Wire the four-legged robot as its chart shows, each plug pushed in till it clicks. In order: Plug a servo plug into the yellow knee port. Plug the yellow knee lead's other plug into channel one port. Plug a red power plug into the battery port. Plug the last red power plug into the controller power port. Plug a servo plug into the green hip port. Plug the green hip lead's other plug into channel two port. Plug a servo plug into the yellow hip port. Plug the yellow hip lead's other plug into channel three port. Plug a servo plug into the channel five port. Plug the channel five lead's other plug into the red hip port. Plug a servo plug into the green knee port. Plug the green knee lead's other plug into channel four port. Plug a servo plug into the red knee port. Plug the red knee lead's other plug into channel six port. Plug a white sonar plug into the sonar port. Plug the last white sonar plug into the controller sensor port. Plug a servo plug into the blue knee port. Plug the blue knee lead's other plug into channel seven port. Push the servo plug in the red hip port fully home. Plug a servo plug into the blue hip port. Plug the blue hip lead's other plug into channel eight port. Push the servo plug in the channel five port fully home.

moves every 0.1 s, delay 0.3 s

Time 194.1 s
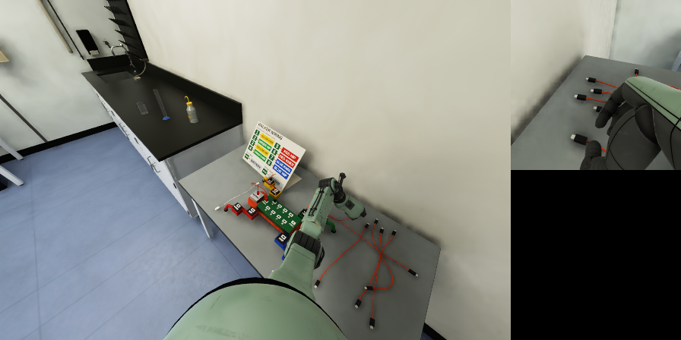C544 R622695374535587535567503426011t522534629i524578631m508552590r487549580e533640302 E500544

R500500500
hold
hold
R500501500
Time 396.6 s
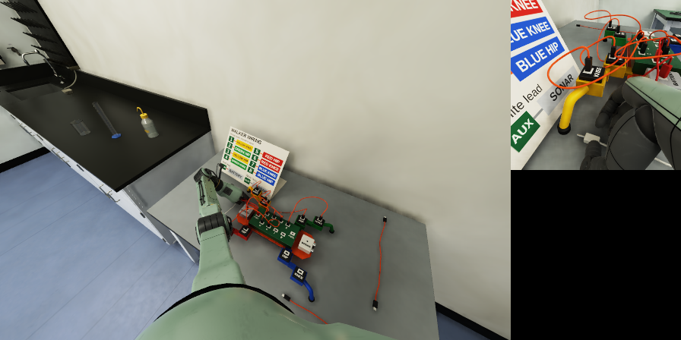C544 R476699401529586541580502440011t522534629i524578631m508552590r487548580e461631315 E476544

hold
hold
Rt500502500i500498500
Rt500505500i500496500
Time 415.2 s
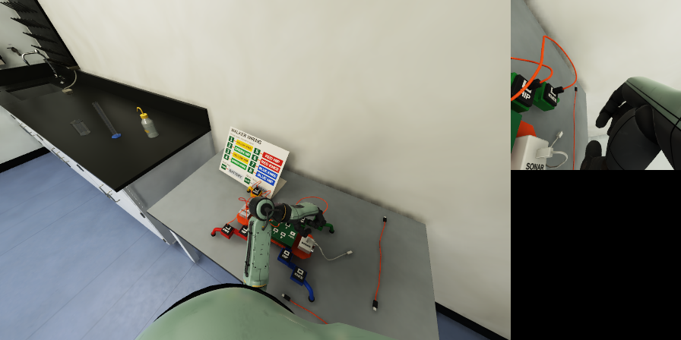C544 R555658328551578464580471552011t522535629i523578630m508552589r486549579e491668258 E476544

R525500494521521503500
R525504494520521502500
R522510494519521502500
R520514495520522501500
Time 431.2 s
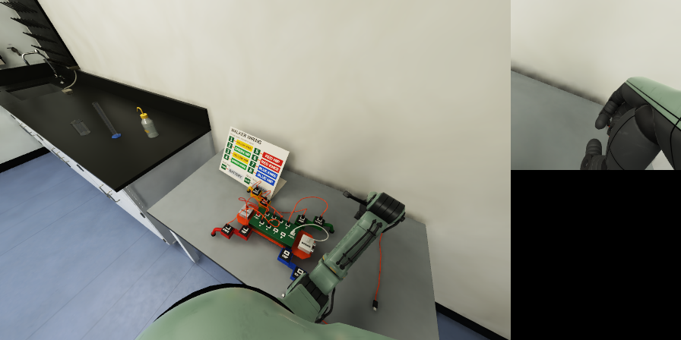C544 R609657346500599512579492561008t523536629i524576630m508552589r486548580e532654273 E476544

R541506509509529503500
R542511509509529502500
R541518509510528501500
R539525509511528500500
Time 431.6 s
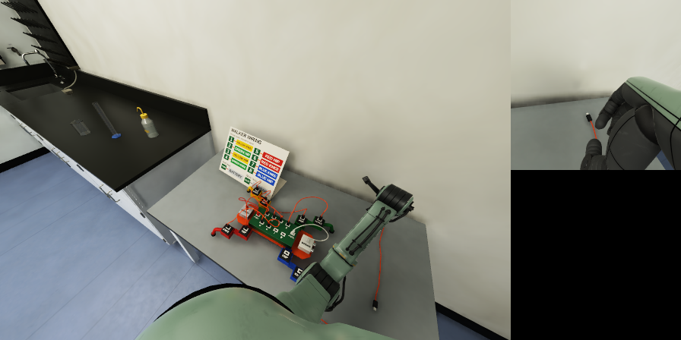C544 R627657350497597525598498520008t523536629i524576630m508552589r486548580e540647279 E476544

R534533507510526498500
R530537507509523497500
R525536506509519497500
R519530505507515497500
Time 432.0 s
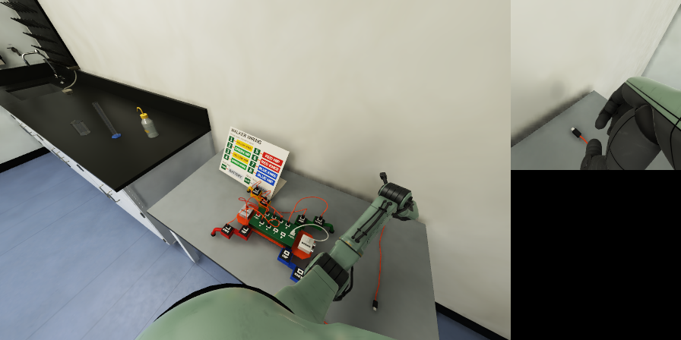C544 R646665354508592538597501477008t523536629i524576630m508552589r486548580e545640284 E476544

R510519503504508498500
hold
R498502500
hold
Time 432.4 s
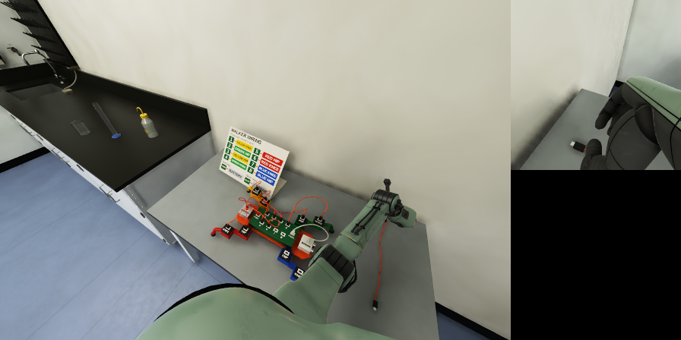C544 R657679356521587545588503453008t523536629i524576630m508552589r486548580e549635288 E476544

hold
hold
R500501500
hold
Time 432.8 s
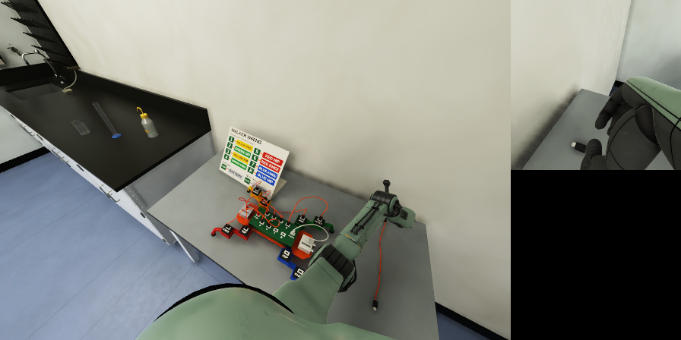C544 R657680356522586545588503452008t523536629i524576630m508552589r486548580e549635288 E476544

hold
hold
R500503500
R500510500e501508501
R500518500e500517501
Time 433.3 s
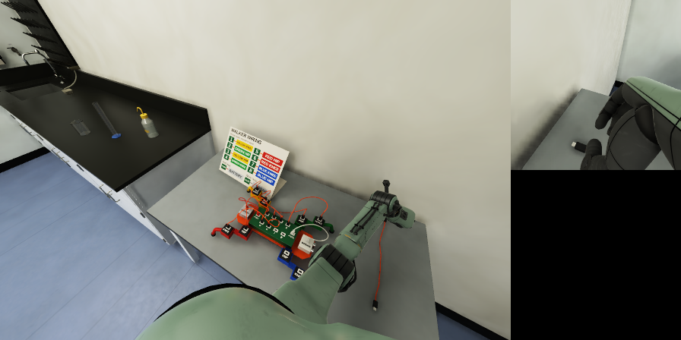C544 R657680356522586545588502452008t523536629i524576630m508552589r486548580e549635288 E476544

R500523500e500521500
R500523500e500520500
R500520499e500519500
R500513499e500518501
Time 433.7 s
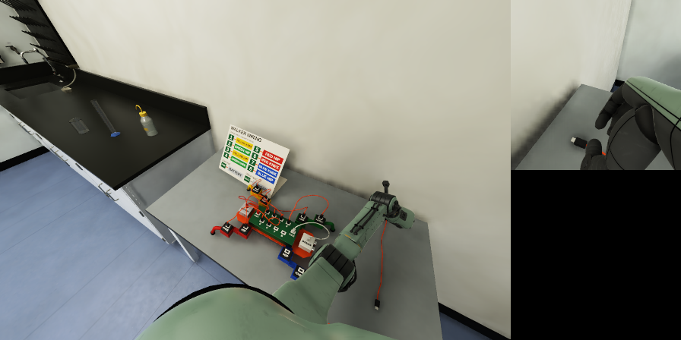C544 R657681356522587545588502452008t523536629i524576630m508552589r486548580e549634288 E476544

R500504500e500511501
hold
hold
hold
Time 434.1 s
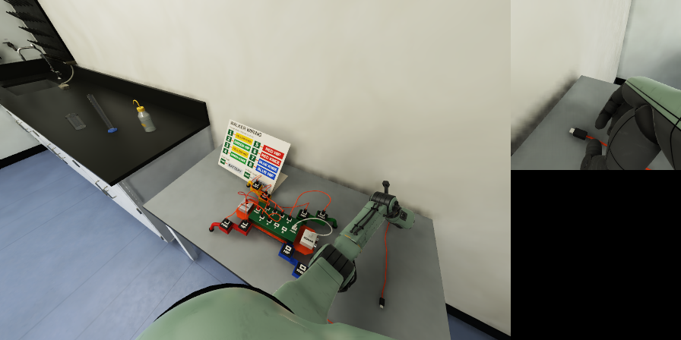C544 R657681356522586545588502452008t523536629i524576630m508552589r486548580e549634288 E476544

hold
R505504503t500498500i500502500
R511508507
R514510509
R513512508
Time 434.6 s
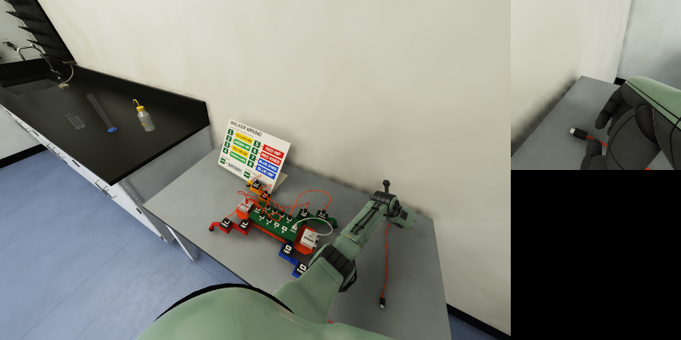C544 R657680356522586545588502452008t523536629i524576630m508552589r486548580e549635288 E476544

R509513505500499500500
R504513502
R501511500
R500507500
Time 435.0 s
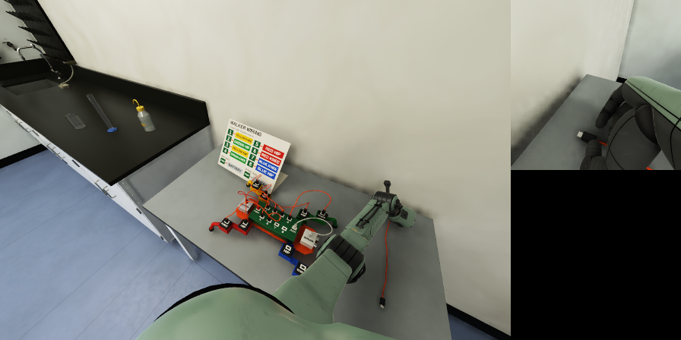C544 R662685360522587545588503452011t522535629i524578630m508553589r486548580e554626292 E476544

R500504500
hold
hold
Rt500502500i500499501
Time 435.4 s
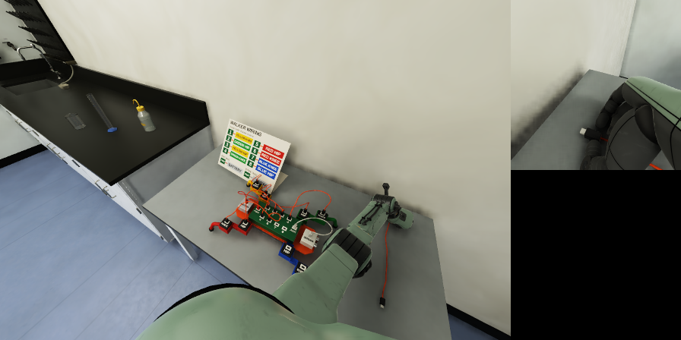C544 R664689360521587545588503453011t522535629i524578630m508553589r486548580e557622293 E476544

Rt500505500i500496501
hold
Ri500495500
Ri501495500
Rt500501500i501495500
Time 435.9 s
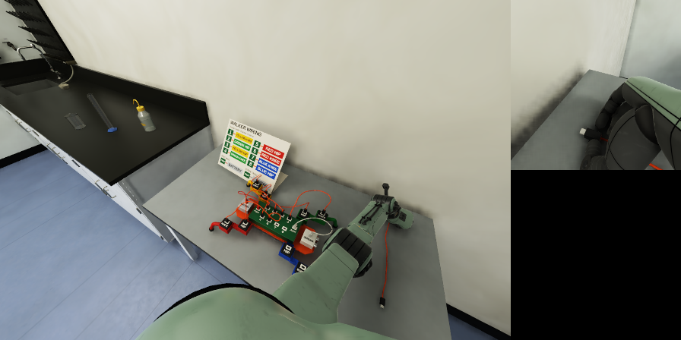C544 R664689360522587545588502453009t523536629i524577630m508553589r486548580e557621294 E476544

Rt500501500i501495500
Rt500503500i500495500
Rt500500499i500499499
Rt500504497i500496497m500500497r500501497
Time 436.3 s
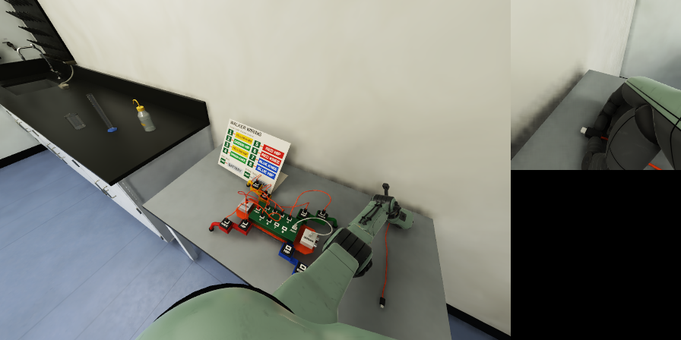C544 R664689360522587545588502453003t523540628i525571631m508553589r486548580e557621294 E476544

Rt501508496i501492495m500500496r500500496
Rt501509496
Rt501509497i502491496m500500496r500500497
R499497500m500500496r500500497e500496500
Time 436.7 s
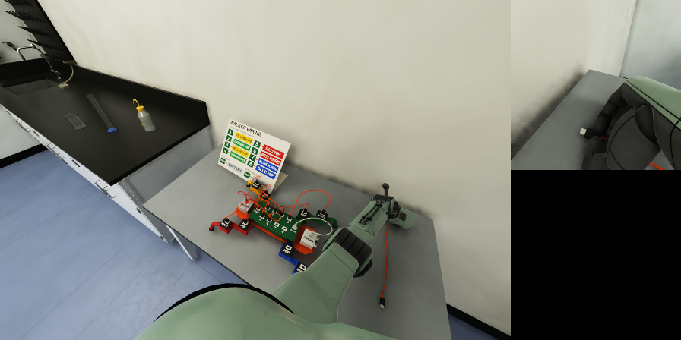C544 R664689361522587545588502453001t522540628i525569630m508553589r486548579e557621294 E476544

R499490500m500500496r500500497e500490500
R500482500t501507497i501492496m500500496r500501497e500482501
R500476499t501504499i500495498m500500496r500501497e500479500
R500471499t501503499i500496498r500501497e499480499
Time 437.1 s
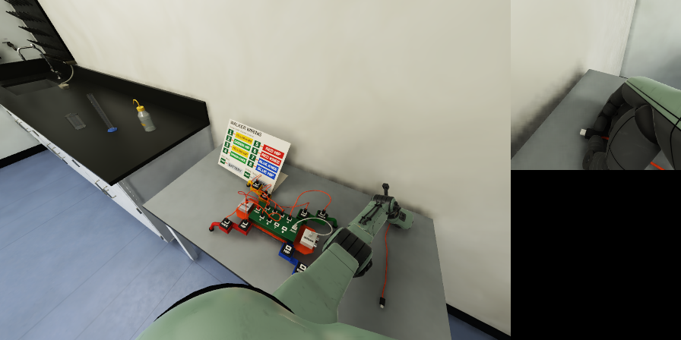C544 R664690360521587545588503453000t522542627i525569630m508553583r486549574e557621294 E476544

R500473499m500500497r500501497e499480499
R500477500m500501497e500478500
R500479500r500501498e501478501
R500478500e500478501
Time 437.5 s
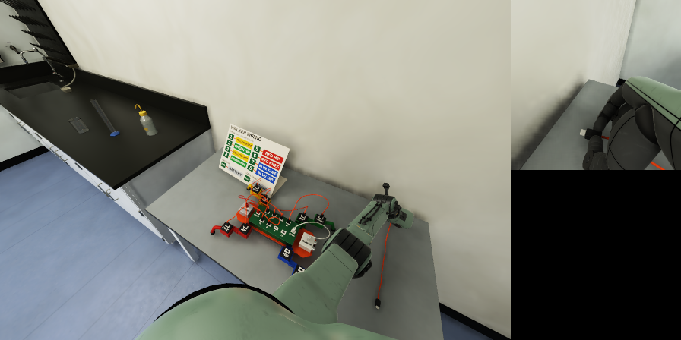C544 R664688360522587545588503453000t522541628i524569631m508553578r486550570e557622293 E476544

R499478500e500478501
R499479500e500477501
R499483500e501475502
R500488500e502479502
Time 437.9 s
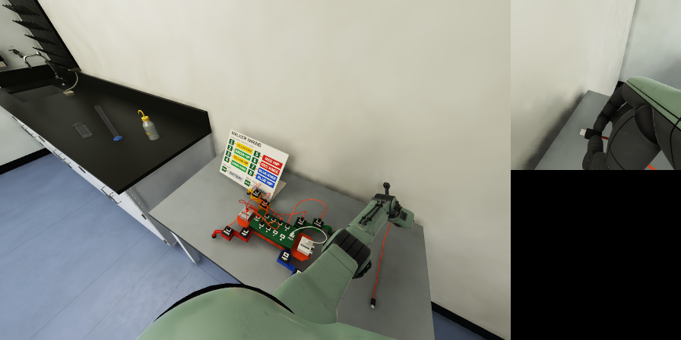C544 R664688360521587545588503453001t522541628i524569631m508554576r486551568e557622293 E476544

Re501491501
hold
hold
hold
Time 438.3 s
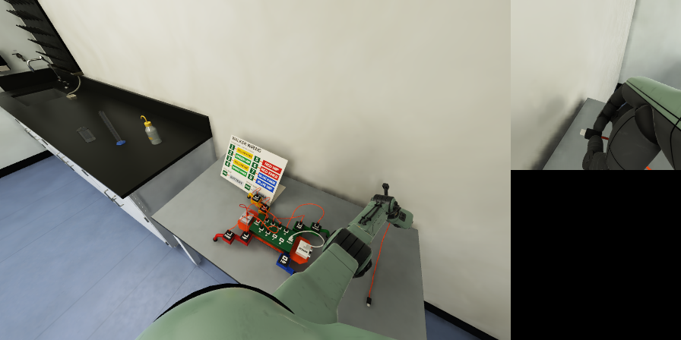C544 R664690360521587545588503453001t522541628i524569631m508554576r486551567e557621294 E476544

hold
R499489497
R498480494
R495481488r500501500
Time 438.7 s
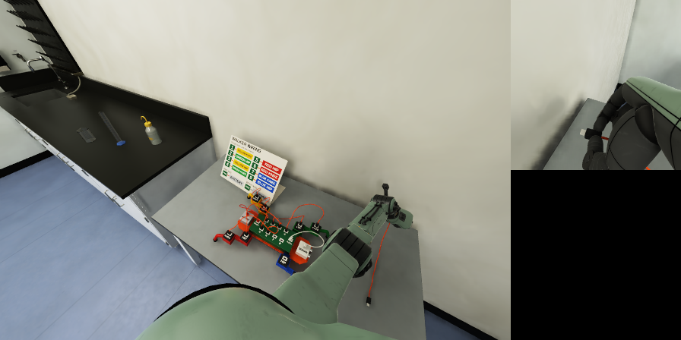C544 R664690360521587545588503453001t522541628i524569631m508554576r486551567e557622294 E476544

R492485482i501495497
R491487479t500504499i501494497
R489487478t500505499
R484488474t501506498i502493496
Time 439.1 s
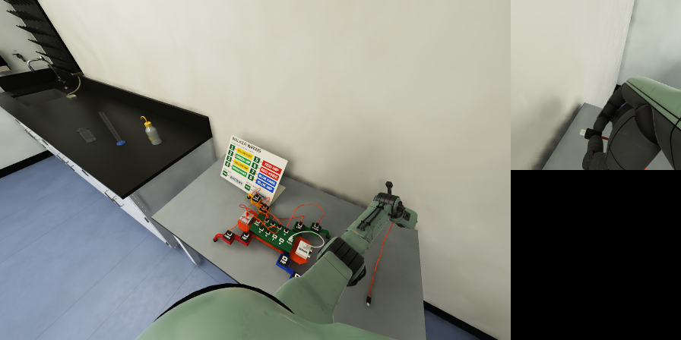C544 R662683356522587545588502453001t522541628i524569630m508554576r486551567e554628290 E476544

R481487471t501507497i501492496
R479482469
R477478468t501508497i501492496
R475476467
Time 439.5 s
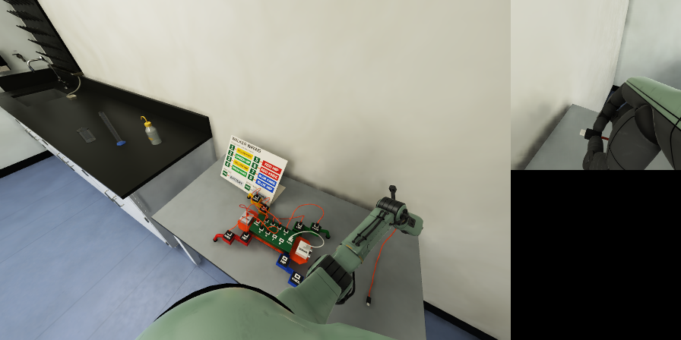C544 R656677346522587545588502453001t522541628i525569630m508554576r486552567e547640282 E476544

R473474465
R471472464497497502500
R470469464494493505500
R472466465491487507500
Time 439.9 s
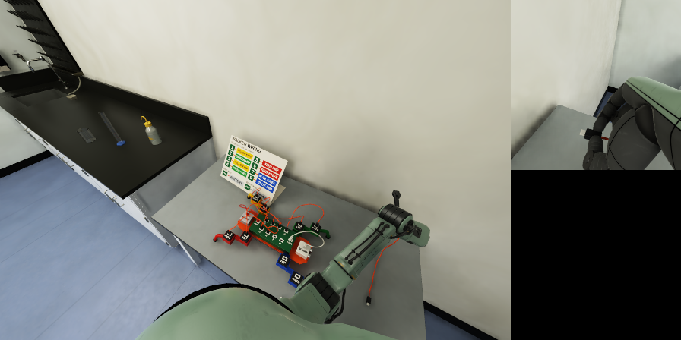C544 R645667331522586545588502453001t522541628i524569631m508554576r486552567e538650273 E476544

R475466468489480509500
R477467469490475507500
R478469470492472503500
R478472471495471497500
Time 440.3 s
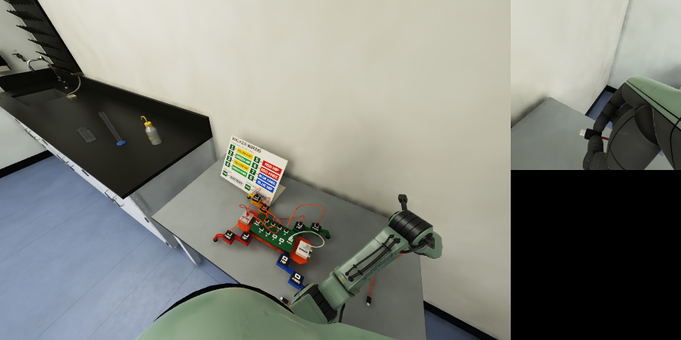C544 R632653316510591539594504466001t522541628i524569631m508554576r486552567e536654267 E476544

R478474473498471492500
R480477475500471489500
R482478478500471488500
R483479480501472487500
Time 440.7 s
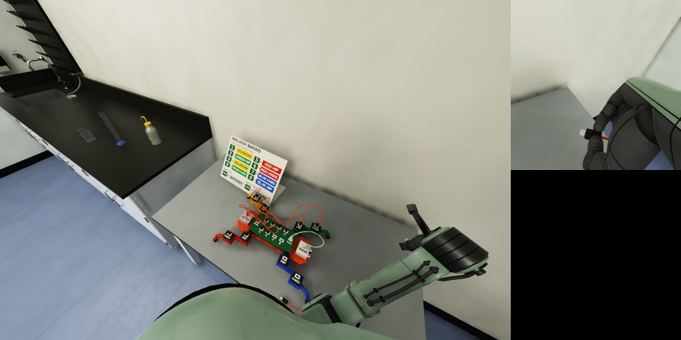C544 R621641303497595531600501506001t522541628i524569631m508554576r486552567e541653261 E476544

R484479482502472487500
R487478486502472487500
R491477490502473486500
R495476495502473484500
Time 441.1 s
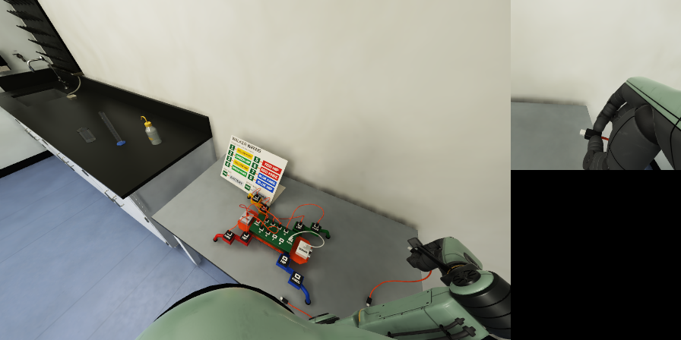C544 R613631294504595531587482547001t522541628i524569631m508554576r486552567e541655250 E476544

R498473500502474483500
R501472504501474484500
R504475507499474484500
R507480511497475482500
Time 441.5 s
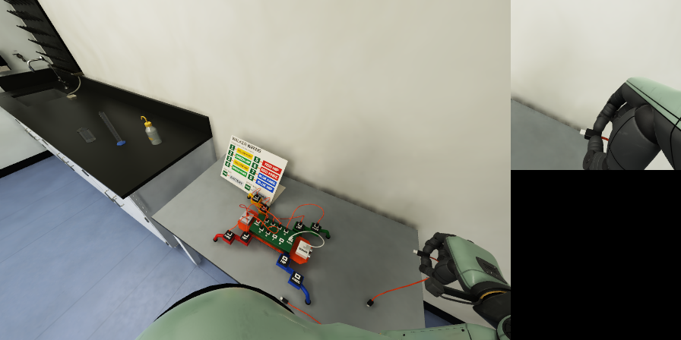C544 R610621290513593535554464576001t522541628i524569631m508554576r486552567e545653243 E476544

R509485515497476482500
R511490519497476481500
R514492522498477480500
R516494523499477480500
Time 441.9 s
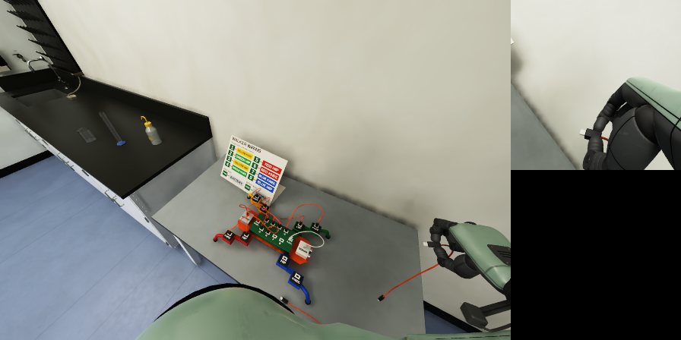C544 R612610294523589539510458590001t522541628i524569631m508554576r486552567e555646242 E476544

R517495523500477480500
R516496522501478479500
R515498521503479478500
R512501519505480477500
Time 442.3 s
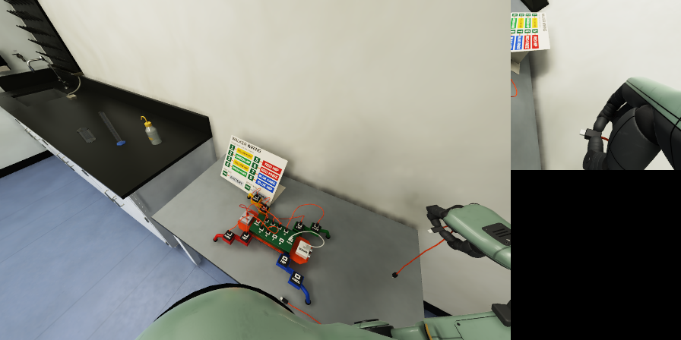C544 R619607304533582547465465587001t522541628i524569631m508554576r486552567e563638246 E476544

R509504515508482477500
R505511511509484478500
R502522508508487481500
R498531506505491486500
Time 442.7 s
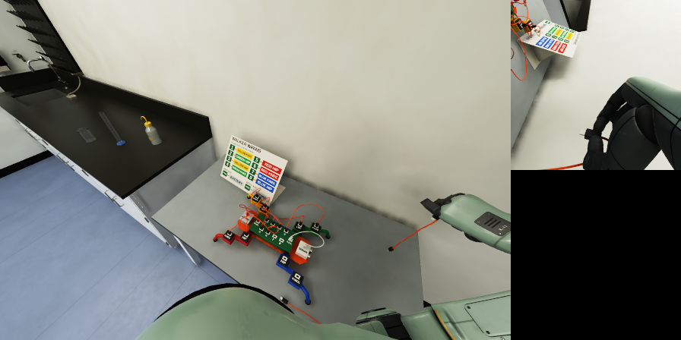C544 R626606314541566563430479568001t522541628i524569631m508554576r486552567e567632250 E476544

R493540505502496494500
R487537503t501505499i501494497
R481526500t501502500i501496498
R475515497t501503499i501495497
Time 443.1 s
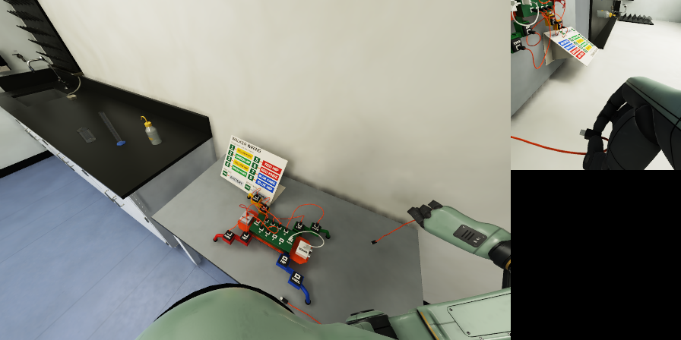C544 R626616318543549576416492553001t522541628i524569631m508554576r486552567e562638250 E476544

R469509494500500500500i501496498m500500501r500500501
R463507491
R457506490i501495498
R452505490t501505498i501495497
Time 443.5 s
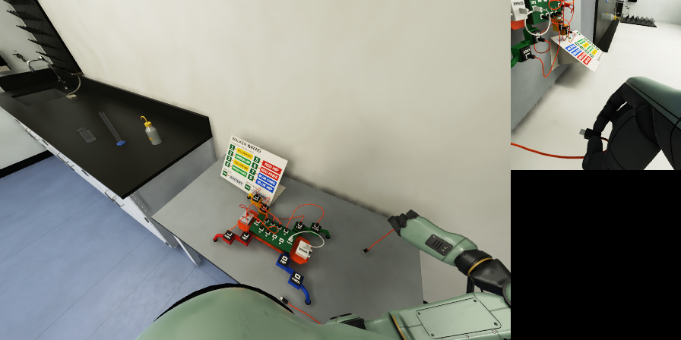C544 R617627318544548576416492553001t522541629i525569631m508554576r486552567e552647250 E476544

R449504489i501494497
R448507489t501506497i501493496r500500499
R449514489t501507497m500500499
R452522489t501508497i501492496
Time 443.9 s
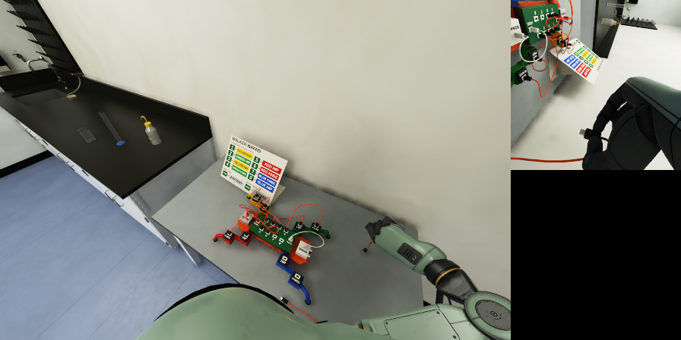C544 R597630314544548576416492554001t523541629i525568631m508554576r486552568e539656247 E476544

R456530489
R460535490
R462539491
R463540491
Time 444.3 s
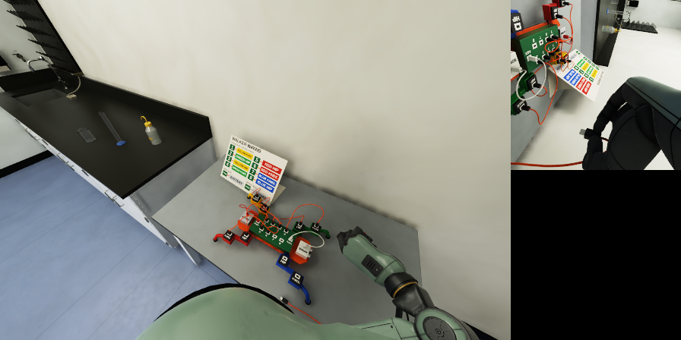C544 R575637309544548576416493554001t523541629i524568631m508554576r486552567e518665244 E476544

R464539490t501505498i501494497
R465538490t501504498i501495497
R467537491t501503499
R470534493t501504498
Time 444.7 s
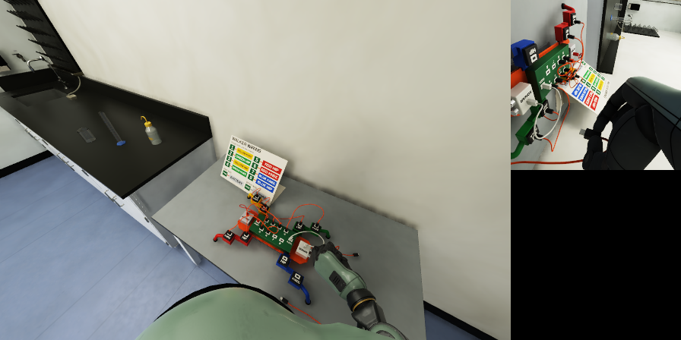C544 R558654305544548576416492553001t523541629i524568631m508554576r486552567e491669240 E476544

R474531493t500504499i501496498
R479529494m500500501
R484529496i501495498
R490526498i501496498r500500501
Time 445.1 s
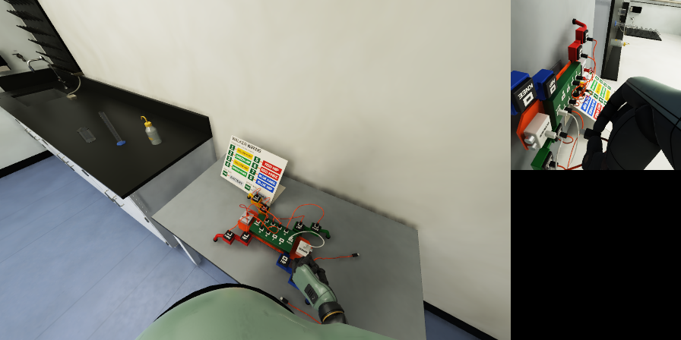C544 R544670301544548576416492553001t523541629i524568630m508554576r486552567e467667238 E476544

R496524499
R499517499
R500507500m500500501r500499501
hold
